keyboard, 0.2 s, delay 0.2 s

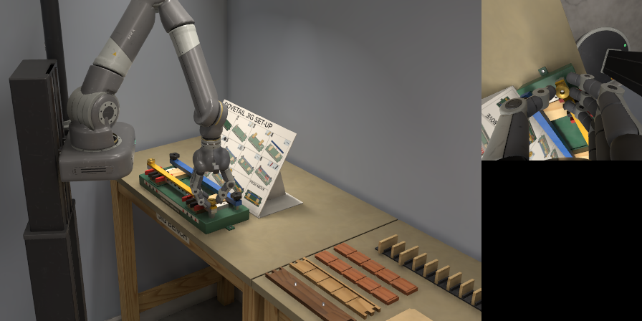R -85 944 1851, 0 100 0, -99 0 -14, 23, tips 0 -23 176, 30 17 176, 0 24 178, -30 17 177. Base. Camera 1053, 0 40 91, 100 0 0

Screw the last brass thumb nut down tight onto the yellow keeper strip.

> z9 thumb 0 -4 0 index 0 3 0 middle 0 3 0 ring 0 3 0
